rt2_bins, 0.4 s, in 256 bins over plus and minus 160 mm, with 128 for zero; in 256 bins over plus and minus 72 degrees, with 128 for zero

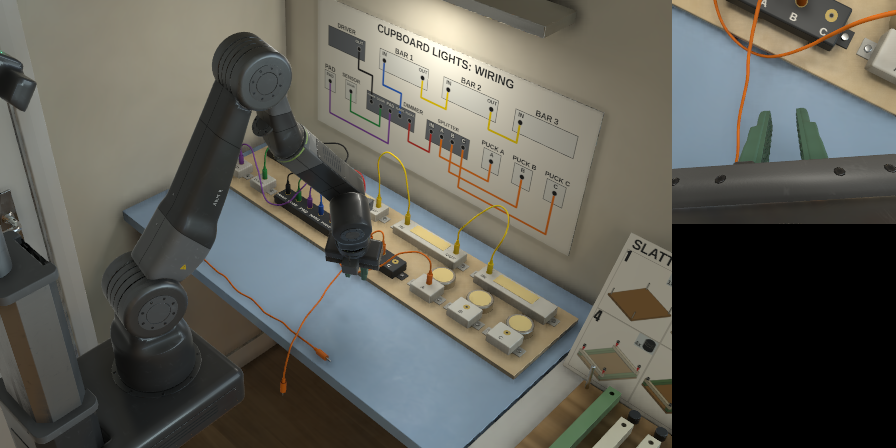R 510 -96 89, 33 20 -92, 49 -87 -1, 24. Camera -469 -954 1233, 57 54 -61, 69 -72 1

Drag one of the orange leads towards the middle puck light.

0 62 147 118 106 165 112 200
